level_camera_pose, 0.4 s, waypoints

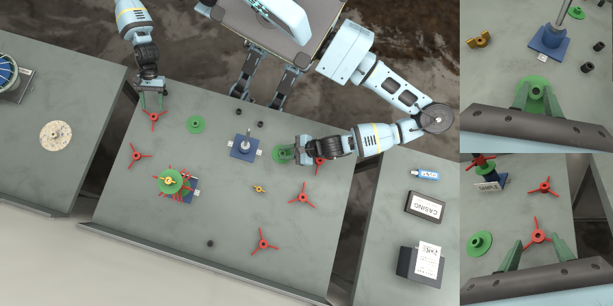R -308 1102 422, -4 71 -71, -100 0 6, 58. L 214 1137 237, -71 71 3, 3 0 100, 29. Camera 1960, 0 98 20, 100 0 0
R423775356496571429400500506058 L554784309429571503503500600029

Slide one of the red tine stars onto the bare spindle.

R423775355496571429400500505058 L552774308430571502503500600000
